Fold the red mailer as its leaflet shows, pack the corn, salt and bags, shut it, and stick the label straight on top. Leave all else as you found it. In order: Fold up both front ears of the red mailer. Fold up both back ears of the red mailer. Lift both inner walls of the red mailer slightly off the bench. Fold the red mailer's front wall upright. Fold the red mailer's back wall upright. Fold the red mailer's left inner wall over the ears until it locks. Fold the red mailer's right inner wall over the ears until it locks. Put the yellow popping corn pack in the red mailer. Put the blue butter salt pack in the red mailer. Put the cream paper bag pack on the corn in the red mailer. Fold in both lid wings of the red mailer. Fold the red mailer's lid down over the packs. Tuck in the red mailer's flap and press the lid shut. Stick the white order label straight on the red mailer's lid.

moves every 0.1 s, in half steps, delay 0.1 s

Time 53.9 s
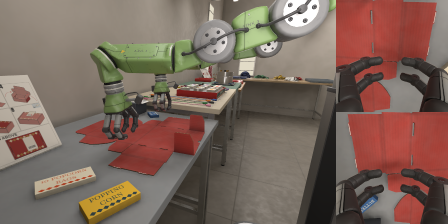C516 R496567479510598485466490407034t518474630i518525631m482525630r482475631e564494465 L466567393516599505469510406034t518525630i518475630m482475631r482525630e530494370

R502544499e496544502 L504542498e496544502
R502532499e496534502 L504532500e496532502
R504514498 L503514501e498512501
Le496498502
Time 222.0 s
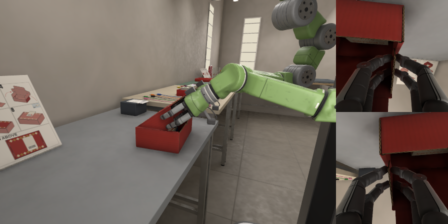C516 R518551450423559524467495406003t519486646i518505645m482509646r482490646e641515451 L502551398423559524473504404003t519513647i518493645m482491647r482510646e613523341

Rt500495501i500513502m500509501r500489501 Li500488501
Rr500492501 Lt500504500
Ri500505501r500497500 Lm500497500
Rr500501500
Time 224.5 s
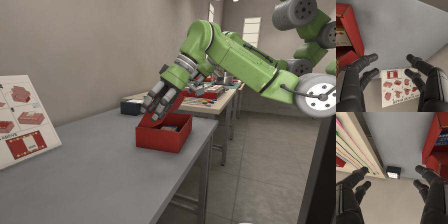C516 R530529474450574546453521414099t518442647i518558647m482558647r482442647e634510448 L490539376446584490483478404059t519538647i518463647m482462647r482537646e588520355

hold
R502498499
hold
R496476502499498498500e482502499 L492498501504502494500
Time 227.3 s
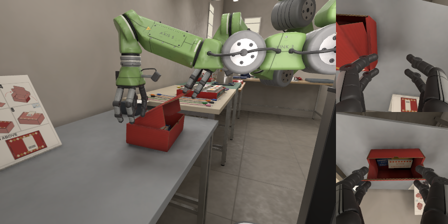C516 R526531423457589512471499404099t518442647i518558647m482558647r482442647e614514443 L474544389500600500472500404059t519538647i518462647m482462647r482538646e547497367

R537576490495500483500 L536504587
R530580493495500485500 L539524577
R522584495495500485500 L541550558
R514566496496500486500 L536558537
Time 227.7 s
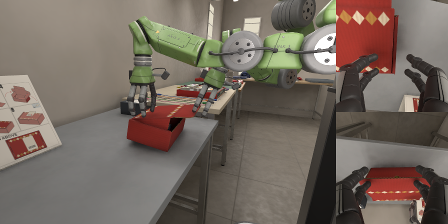C516 R535547421468594509471500404099t518442647i518558647m482558646r482442647e620516446 L481546406500600499472499404059t519538647i518462647m482462647r482538646e550497374

R507532497 L520546515
R503510497 L505534502
R501512497497500499500 L503534497i500497501
R502522499498500496500 L505528496
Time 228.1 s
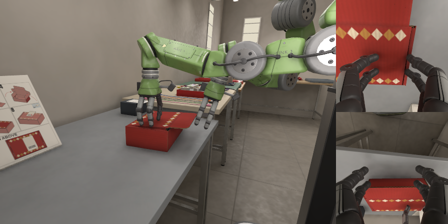C516 R537557420474596508471500404099t518442647i518558647m482558646r482442647e620518446 L486556411500600500472500404058t519538647i518464646m482462647r482538646e553503375

R499530503 L506532495i500497501
R492534501 L508536494i500496501
R486536504 Li500496502
R480532504 Li500495502
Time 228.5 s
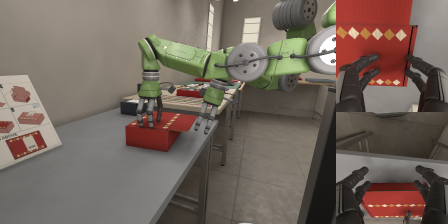C516 R537563421475597507471500404099t518442647i518558647m482558646r482442647e620520446 L486556411499600501472501404058t519538646i518464645m482463646r482538646e553503375

R476528506 Lm500499501r500501501
R496516502 L506534495t499500500i500494502
R535494489 L506530495i500494503
R565478480499500498500 L505522496m500498501
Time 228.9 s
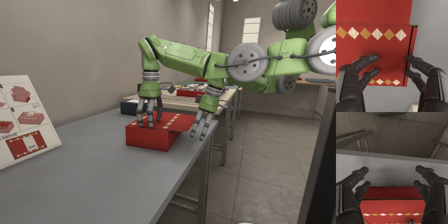C516 R534568421475597507471500404099t518442647i518558647m482558646r482442647e619521446 L486556411499600501472501404058t519538646i518464645m482463646r482538646e553503375

R574472478497500493500 L503508497i500493503
R558476483495500485500 L497492499
R529484491494500481500e491488495 L492474501t501500500i500492502r500501501
R509490496493500479500 L481464506i500495501m500501500
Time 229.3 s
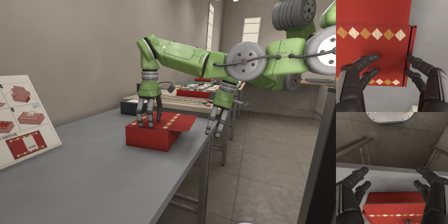C516 R547564417480598506471500404099t518442647i518558647m482558646r482442647e626518449 L485556411501600500472501404060t518538646i518462648m482461647r482538647e553502375

R502490499494500476500 L465472511i500502499r500499500
R502490499493500475500 L451490517i500505498
R500490500492500473500 L440502522
R500492500493500479500 L449504518
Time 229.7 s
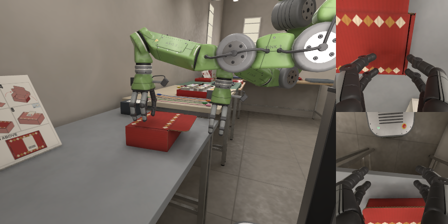C516 R549562417496600501471500404099t518442647i518558647m482558646r482442647e620515446 L478551414500600500472500404062t519538646i518460648m482462647r482538647e546497378

R500494500 L474502510
R502498499499500498500
hold
hold
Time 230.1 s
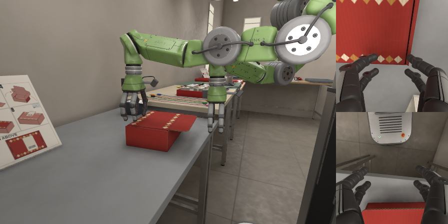C516 R548561417506600498471499404099t518442647i518558647m482558646r482442647e616512445 L471552416500600499472500404060t519538646i518462647m482462647r482538647e540493381

hold
hold
R503498501
R504498500
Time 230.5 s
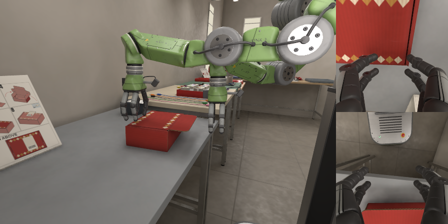C516 R549561417506600498471499404099t518442647i518558647m482558646r482442647e616512445 L471552416500600500472500404060t519538646i518462647m482462647r482538647e540493381

hold
hold
hold
R472482506504500514500 L523502492
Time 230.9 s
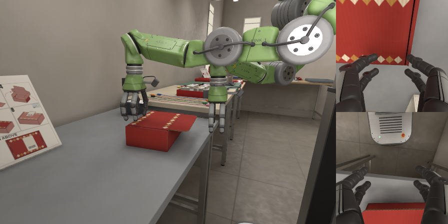C516 R549561417506600498471499404099t518442647i518558647m482558646r482442647e616512445 L471552416500600500472500404060t519538646i518462647m482462647r482538647e540493381

R443464514510502526500 L541504484500502500500
R434458519511502535500 L550504480
R436460518511502535500 L550504480500502500500
R443474514510502528500 L541506484
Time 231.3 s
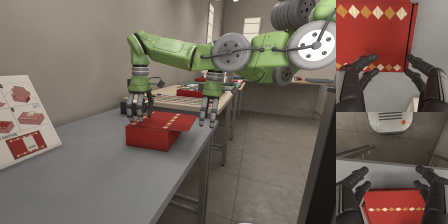C516 R539555420490600502471500404099t518442647i518558647m482558646r482442647e614513444 L478553414500600500471500404060t519538646i518462647m482462647r482538647e546498378

R453492512507502521500 L528508490
R465514511503500512500 L515510495
R477528508 L505512498
R489524505 L502514499
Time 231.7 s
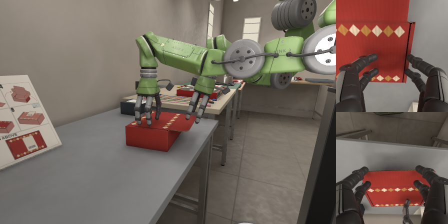C516 R528553422476597507470500405099t518442647i518558647m482558646r482442647e612517443 L484555411500600500470500405060t519538646i518462647m482462647r482538647e552501375

R501516502 L504516498
R505512498 L505516498
R505516498 L507524497
R500524500 L507530497
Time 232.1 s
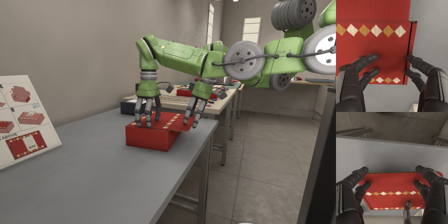C516 R527557423475597507470500405099t518442647i518558647m482558646r482442647e612518443 L484556411499600501470500405059t519538646i518463646m482462647r482538647e552502375

R496534502 L509536496i500499501m500499500
R491540504 Lr500499500
R485544507 L508536494i500498502
R479544507m500500501r500502501 Li500498503
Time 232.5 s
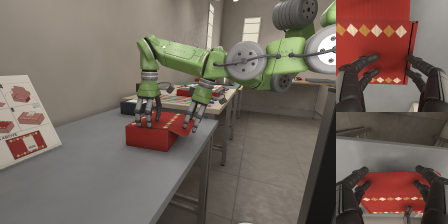C516 R526562423474596508470500405099t518442647i518558647m482558646r482441646e612520443 L484556412498600502470501405059t519538646i518463645m482463646r482539646e552502375

R484536507m500500501 Lm500498500r500498500
R514520498 L508534494t499500501i500497504m500497501
R547508488r500504502e535506511 L505528496
R564490480496500491500m500499501e540502511 L501516497r500498501
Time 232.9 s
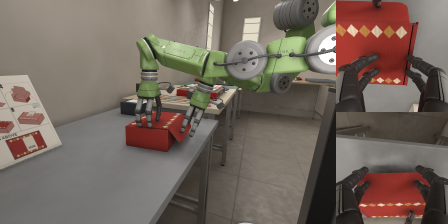C516 R526566423474596508470500405099t518442647i518558647m482559646r482440646e612521444 L485556411499600502471502404059t519538646i518463645m482462646r482538646e552502375

R567478479496500486500r500503501e528488509 L500500500i500497503e505506502
R544480485494500481500 L494480501i500496503
R519486494491500475500r500499499 L483462505m500501500r500501500
R505490498490500474500 L454468518t501500499i500501499
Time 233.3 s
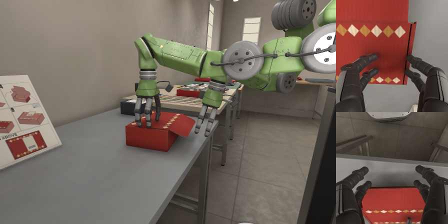C516 R538563419482598506470500405099t518442647i518558647m482558647r482444647e618520445 L484555411501600500470501405062t518538647i518460648m482461647r482537647e551502376

R502490499491500475500 L425488529i500503498
R500490500495500478500 L414500532
R501492502496500480500 L415504531
R502492499495500485500 L434504525
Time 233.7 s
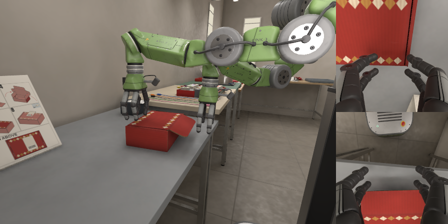C516 R539561419499600500470500405099t518442647i518558647m482558647r482442646e611515443 L470551417501600499470500405060t519538646i518462647m482461647r482538647e538492382

L468498512
hold
hold
hold
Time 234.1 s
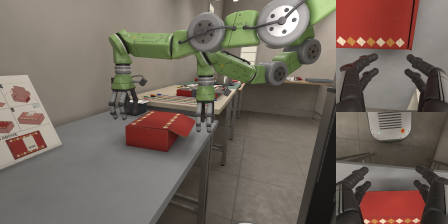C516 R539560419506600498470500405099t518442647i518558647m482558647r482442646e608512443 L461552420501600499470500405060t519538646i518462647m482461647r482538647e530484385

hold
R495524502503500512500e512534501 L498520501e495512502
R489546505507502525500 L496540502
R489552505509502531500 L500550500
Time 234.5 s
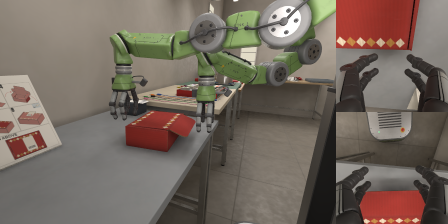C516 R538562419503600499470500405099t518442647i518558647m482558647r482442646e609515443 L461553420500600500470500405060t519538646i518462647m482461647r482538647e530485385

R486540504509500531500 L504540500
R485528505507500521500 L507528497
R479510507
R477498508
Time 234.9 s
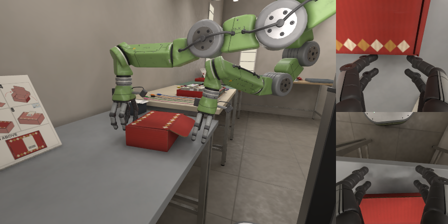C516 R534571421484599505469500405099t518442647i518558647m482558647r482442646e615524444 L461562420500600500470500405060t519538646i518462647m482461647r482538647e529488386

R481496506 L502500499500502500500
R483492505499500498500
R485486505498500496500m500500499
R485478505498500495500
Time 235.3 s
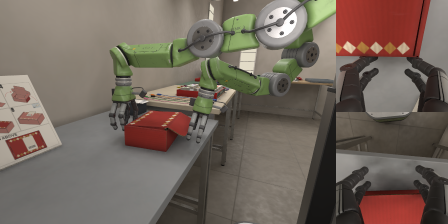C516 R530571422484599505470500405099t518442647i518558647m482558647r482442646e612523444 L460563420500600500470500405060t519538646i518462647m482461647r482538647e529488386

R485474505498502490500
R485468505496502486500 Lt499499501
R486468504495502485500
R491478504 Li500499499
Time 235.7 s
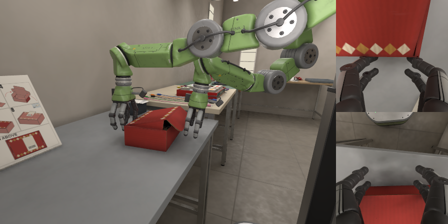C516 R527566423490599503470500405099t518442647i518558647m482557646r482442646e606520442 L460562420500600500470500405060t518539646i518463647m482461647r482538647e529488386

R496490502498502496500m500501500
Rr500500501
Lt501500500
R497496499499500498500
